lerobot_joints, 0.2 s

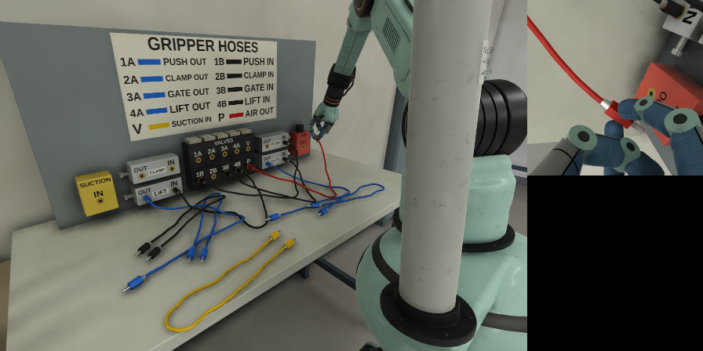R joints 37 40 83 25 31 -43, 543 -372 140, 38 -10 -92, 90 -19 39, 19, tips 0 27 100, 13 4 145, -10 5 145. Torso joints 281. Base. Camera -160 485 413, 72 -58 -37, -63 -78 -1
{"j1.pos": 36.9, "j2.pos": 39.8, "j3.pos": 83.5, "j4.pos": 25.0, "j5.pos": 31.5, "j6.pos": -43.2, "grip.pos": 13, "thumb_x.pos": 0.0, "thumb_y.pos": 27.2, "thumb_z.pos": 99.7, "index_x.pos": 12.9, "index_y.pos": 4.3, "index_z.pos": 145.1, "middle_x.pos": -10.3, "middle_y.pos": 4.7, "middle_z.pos": 145.1, "t1.pos": 281.5, "forward.pos": 0.0, "left.pos": 0.0, "turn_left.pos": 0.0}

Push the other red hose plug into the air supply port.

{"j1.pos": 38.5, "j2.pos": 38.0, "j3.pos": 86.5, "j4.pos": 21.6, "j5.pos": 29.0, "j6.pos": -34.0, "grip.pos": 3, "thumb_x.pos": 0.0, "thumb_y.pos": 27.1, "thumb_z.pos": 99.8, "index_x.pos": 5.5, "index_y.pos": 3.0, "index_z.pos": 142.0, "middle_x.pos": -2.5, "middle_y.pos": 4.1, "middle_z.pos": 141.7, "t1.pos": 281.4, "forward.pos": 0.0, "left.pos": 0.0, "turn_left.pos": 0.0}
